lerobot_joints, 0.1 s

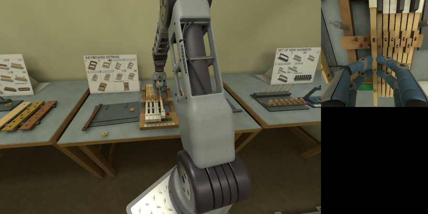R joints 24 38 91 0 51 -83, 845 -242 95, -1 1 -100, 50 86 0, 5, tips 19 -10 145, 18 11 146, -18 11 146, -18 -10 146. Torso joints 385. Base. Head -35 43. Camera 289 142 542, 60 -42 -68, -58 -82 0
{"j1.pos": 23.6, "j2.pos": 38.0, "j3.pos": 91.4, "j4.pos": 0.0, "j5.pos": 51.5, "j6.pos": -83.3, "grip.pos": 4, "thumb_x.pos": 18.7, "thumb_y.pos": -10.0, "thumb_z.pos": 145.5, "index_x.pos": 18.4, "index_y.pos": 10.9, "index_z.pos": 145.8, "middle_x.pos": -18.4, "middle_y.pos": 10.9, "middle_z.pos": 145.6, "ring_x.pos": -18.4, "ring_y.pos": -9.9, "ring_z.pos": 145.9, "t1.pos": 384.8, "forward.pos": 0.0, "left.pos": 0.0, "turn_left.pos": 0.0, "pan.pos": -35.2, "tilt.pos": 42.5}

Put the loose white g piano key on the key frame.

{"j1.pos": 23.5, "j2.pos": 37.8, "j3.pos": 91.9, "j4.pos": -0.2, "j5.pos": 50.7, "j6.pos": -83.2, "grip.pos": 0, "thumb_x.pos": 18.7, "thumb_y.pos": 8.0, "thumb_z.pos": 136.4, "index_x.pos": 18.4, "index_y.pos": -16.1, "index_z.pos": 130.8, "middle_x.pos": -18.4, "middle_y.pos": -15.0, "middle_z.pos": 131.7, "ring_x.pos": -18.4, "ring_y.pos": 17.0, "ring_z.pos": 130.9, "t1.pos": 384.8, "forward.pos": 0.0, "left.pos": 0.0, "turn_left.pos": 0.0, "pan.pos": -35.2, "tilt.pos": 42.5}
